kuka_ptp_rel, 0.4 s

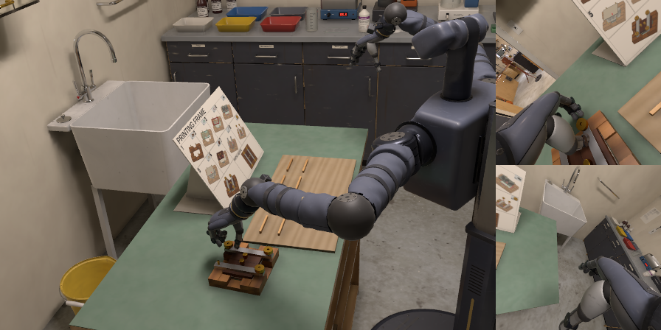R joints 97 53 -63 107 -106 97 -132, 537 -247 293, 0 0 -100, 100 0 0, 96, tips 15 -12 123, 21 106 124, 4 106 125, -13 107 122, -28 104 102. L joints 75 114 -88 118 67 -45 39, 361 561 59, 0 0 -100, -92 -40 0, 33, tips 15 -22 124, 24 -70 125, 7 -71 126, -10 -40 66, -22 -39 59. Torso joints 655. Base. Camera -607 1228 966, 68 -54 -50, -65 -75 -8

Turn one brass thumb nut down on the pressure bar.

R: PTP_REL {A1 0.13, A2 -0.08, A3 0.04, A4 -0.19, A5 0.07, A6 0.11, A7 -0.11}
L: PTP_REL {A1 1.56, A2 -9.44, A3 1.26, A4 3.69, A5 -14.36, A6 -31.63, A7 48.19}
SET_torso({t1 -1.3})
